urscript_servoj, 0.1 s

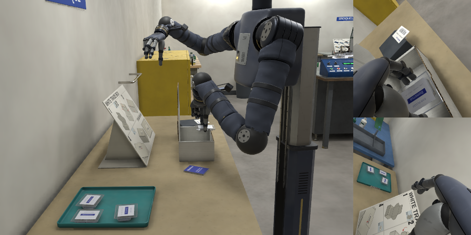R joints 45 74 -27 125 107 -57 -17, 440 -200 396, 17 30 -94, 47 81 34, 96, tips 15 -12 123, 23 106 124, 6 106 125, -10 40 66, -22 39 59. L joints 20 18 -57 128 47 -87 -23, 258 -47 133, 0 0 -100, 14 99 0, 61, tips 15 -8 125, 24 -85 126, 7 -83 125, -11 -42 58, -22 -42 52. Torso joints 844. Base. Camera 520 1235 508, -11 -96 -25, -99 12 -3
servoj([0.7872, 1.2916, -0.4744, 2.1808, 1.8683, -0.9899, -0.2980]) # right
rq_move(0) # right
set_thumb([0.015, -0.012, 0.123]) # right
set_index([0.023, 0.106, 0.124]) # right
set_middle([0.006, 0.106, 0.125]) # right
set_ring([-0.010, 0.040, 0.066]) # right
set_little([-0.022, 0.039, 0.059]) # right
servoj([0.3423, 0.3138, -0.9864, 2.2312, 0.8140, -1.5143, -0.4099]) # left
rq_move(94) # left
set_thumb([0.015, -0.008, 0.125]) # left
set_index([0.024, -0.085, 0.126]) # left
set_middle([0.007, -0.083, 0.125]) # left
set_ring([-0.011, -0.042, 0.058]) # left
set_little([-0.022, -0.042, 0.052]) # left
set_torso([0.844])
set_base([0.000, 0.000, 0.0000])

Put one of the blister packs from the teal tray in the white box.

servoj([0.7846, 1.2939, -0.4730, 2.1793, 1.8715, -0.9887, -0.3019]) # right
set_middle([0.005, 0.106, 0.125]) # right
set_little([-0.021, 0.039, 0.060]) # right
servoj([0.3532, 0.2854, -0.9971, 2.1944, 0.8048, -1.5063, -0.4139]) # left
rq_move(133) # left
set_thumb([0.015, -0.015, 0.125]) # left
set_index([0.024, -0.083, 0.126]) # left
set_middle([0.007, -0.080, 0.125]) # left
set_ring([-0.011, -0.042, 0.057]) # left
set_little([-0.021, -0.041, 0.053]) # left
set_base([0.000, 0.000, -0.0002])
